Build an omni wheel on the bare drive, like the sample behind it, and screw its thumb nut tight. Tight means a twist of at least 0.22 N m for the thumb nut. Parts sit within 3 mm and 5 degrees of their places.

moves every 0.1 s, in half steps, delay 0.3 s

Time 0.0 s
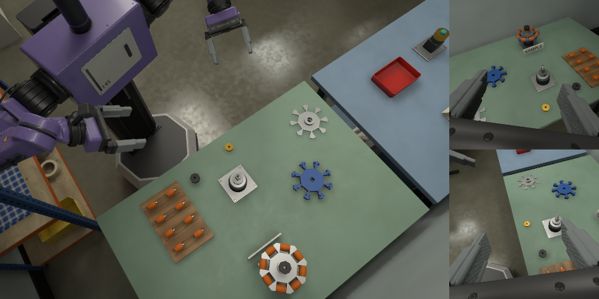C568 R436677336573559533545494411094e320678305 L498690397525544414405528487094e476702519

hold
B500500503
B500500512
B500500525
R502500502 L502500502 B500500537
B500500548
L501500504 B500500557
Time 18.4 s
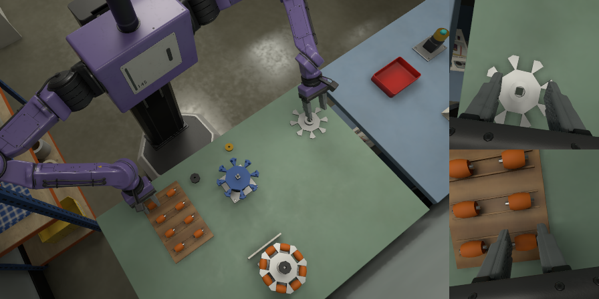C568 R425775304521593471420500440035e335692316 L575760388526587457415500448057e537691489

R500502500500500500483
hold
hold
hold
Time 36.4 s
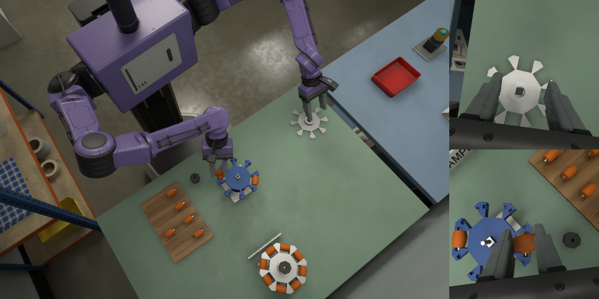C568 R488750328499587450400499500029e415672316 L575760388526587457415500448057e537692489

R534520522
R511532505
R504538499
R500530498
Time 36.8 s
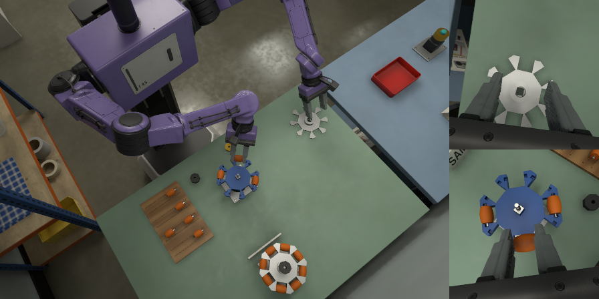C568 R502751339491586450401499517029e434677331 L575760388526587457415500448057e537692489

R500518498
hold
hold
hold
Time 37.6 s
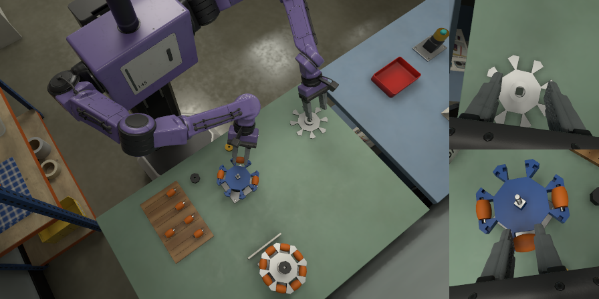C568 R503756339491586450401500517029e436681332 L575760388526587457415500448057e537692489

R500514502
R500516500
R500516500
R500516500
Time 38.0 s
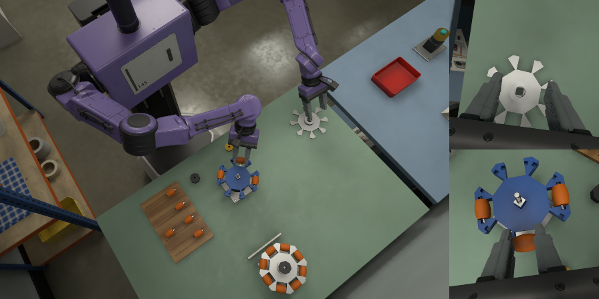C568 R503758340490586450402500519029e437682333 L575760388526587457415500448057e537692489

R500514500500500500510
R500510500500500500506
hold
hold
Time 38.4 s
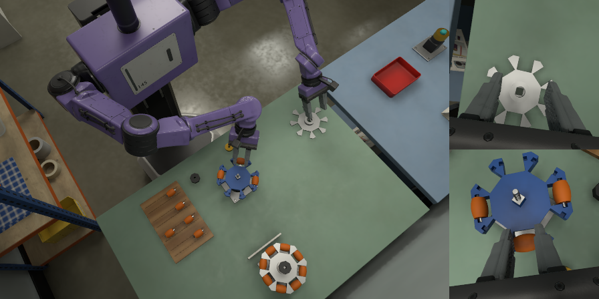C568 R503760340490586450402500520034e437684333 L575760388526587457415500448057e537692489

hold
hold
hold
R498478500
R496454498
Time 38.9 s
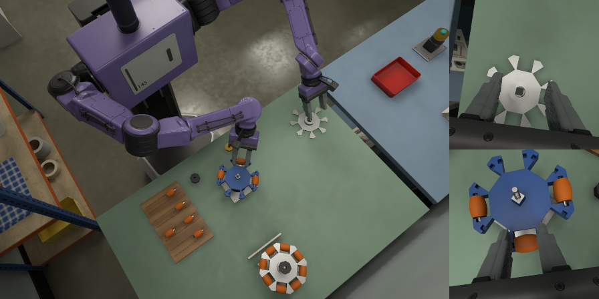C568 R503761340490586450402500520035e438684333 L575760388526587457415500448057e537692489

R482432484500494500500
R464424465500486500500
R435440436502476500500
R410464410502466500500
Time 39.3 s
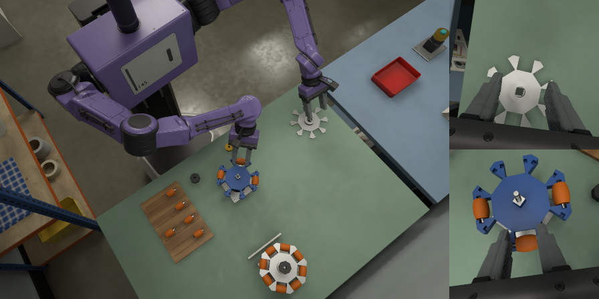C568 R503757339490586450402500519035e437683333 L575760388526587457415500448057e537692489

R390486394502462500500
R381496387502458500500
R379500386502458500500
R381502388502456502500
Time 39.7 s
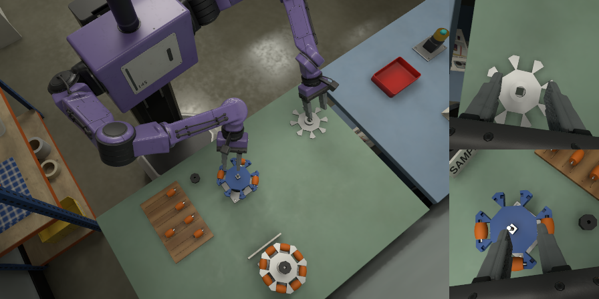C568 R493748329497586450400500506035e426674323 L575760388526586457415500448057e537692489

R381506390502458502500
R381516390502458502500
R384540393502458502500
R388568397502460500500
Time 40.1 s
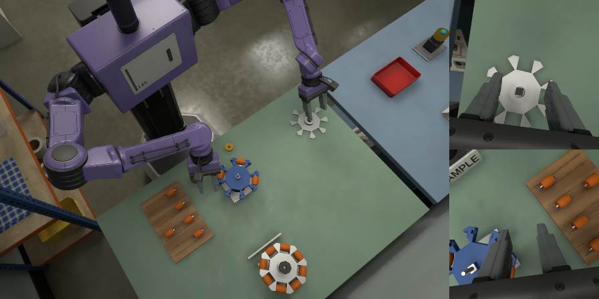C568 R474748310509587451402500482035e400672309 L575760388526586457415500448057e537692489

R393590402502462500500
R399600407502464500500
R413590421500468500500
R431572439500476500500
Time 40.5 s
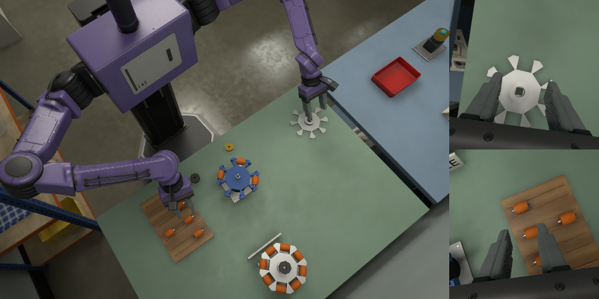C568 R456755293520588456409500459035e371676305 L575760388526586457415500448057e537692489

R456544462500486500500
hold
R493508493
hold
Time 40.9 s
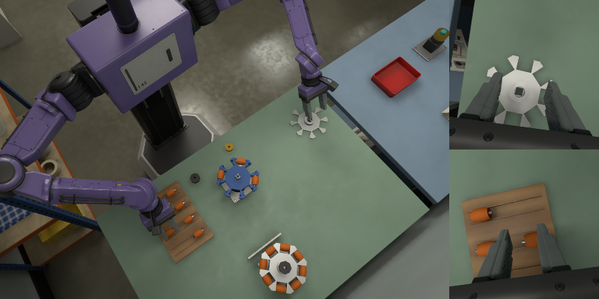C568 R443769281527588460417500445035e353686307 L575760388526587457415500448057e537692489

hold
hold
R502502502500496500500
R504504502500494500500
R504516502
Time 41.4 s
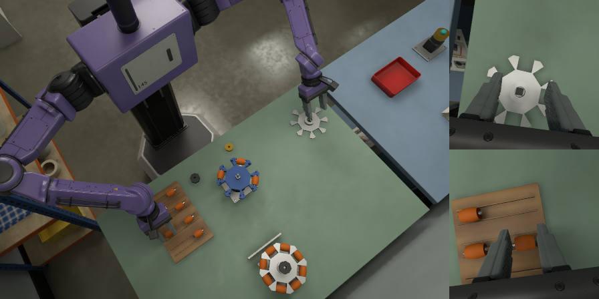C568 R441771279527588461418500443035e350687308 L575760388526587457415500448057e537692489

R504528502500496500500
R502532502
R500530502500498500500
R500520500
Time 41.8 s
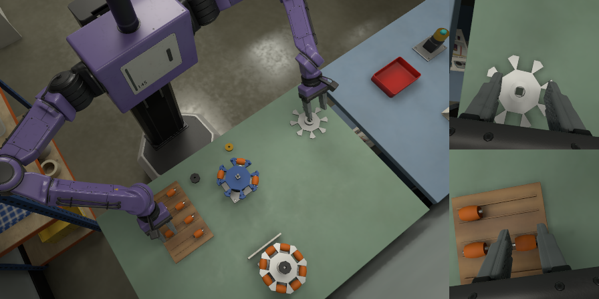C568 R442772279528588461419500441035e351687308 L575760388526587457415500448057e537692489

hold
hold
R500502500500500500483
hold
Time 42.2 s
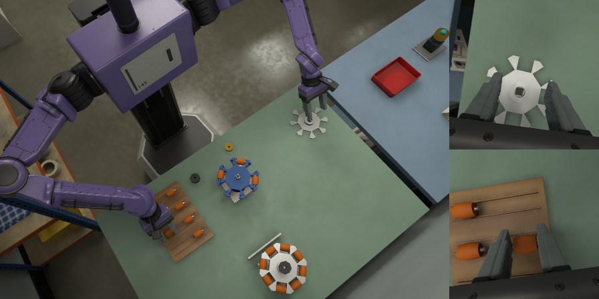C568 R442776279528588462420500440035e352688307 L575760388526587457415500448057e537692489

hold
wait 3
R515484508500506500500
R532464516500514500500
R559432529498524500500
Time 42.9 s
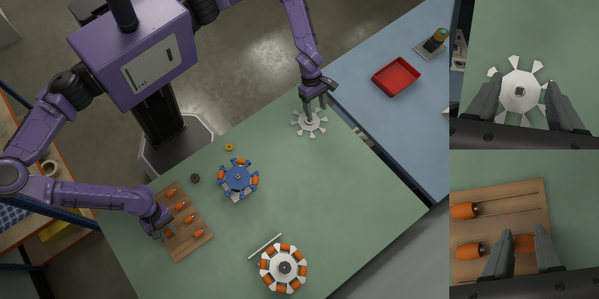C568 R442776280529588462420500440029e352689307 L575760388526587457415500448057e537692489

R578408540498534500500
R593392548498540500500
R600392553498544500500
R610408558498546500500
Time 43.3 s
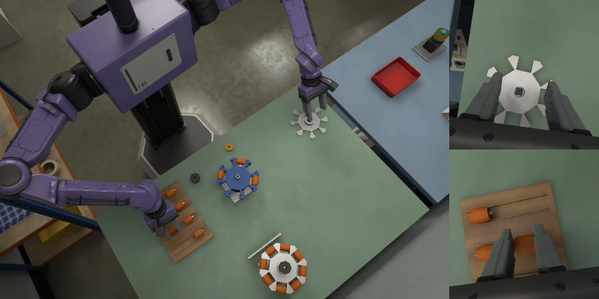C568 R447770282526588459415500447029e356686306 L575760388526587457415500448057e537692489

R617430563498550500500
R623456566496554500500
R628476570496554500500
R628490572496554500500
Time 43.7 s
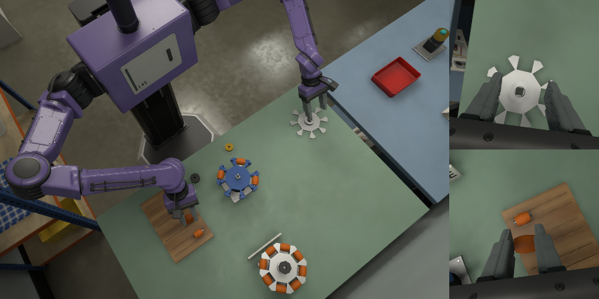C568 R464754290515587453405500469029e375677304 L575760388526587457415500448057e537692489

R624498572496552500500
R607500564496546498500
R582502551498534498500
R550510532498522498500
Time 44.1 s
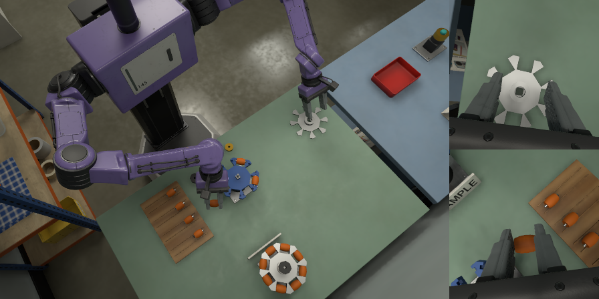C568 R484750301499586449400499500029e403674310 L575760388526587457415500448057e537692489

R524522515
R507534505
R502538500
R500528500
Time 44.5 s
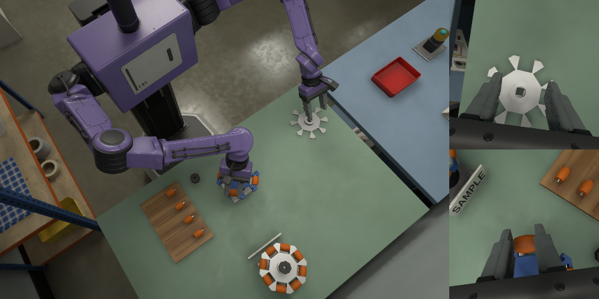C568 R497751309490586449402499519029e423677320 L575760388526587457415500448057e537692489

hold
hold
hold
hold
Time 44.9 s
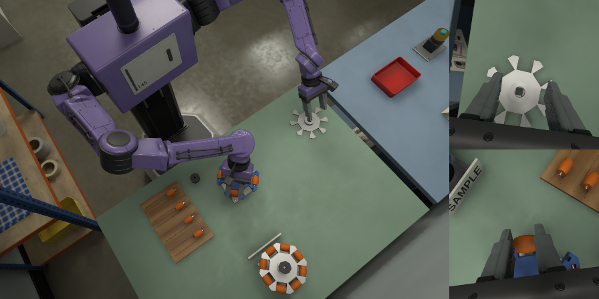C568 R497756309490585449402500520029e425681321 L575760388526587457415500448057e537692489

hold
R500504498500496500500
R500508498500494500500
R500514500
R500516500
R500516500
